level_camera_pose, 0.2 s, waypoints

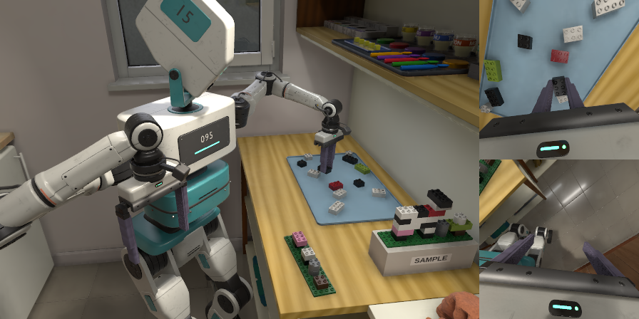R -187 512 627, 0 100 0, -64 0 -77, 128. L 343 706 1306, 0 100 1, -77 1 -64, 30. Base. Camera 775, -1 45 89, 100 2 0
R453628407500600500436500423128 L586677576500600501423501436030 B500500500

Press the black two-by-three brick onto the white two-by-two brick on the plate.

L577675549500600500416500445020
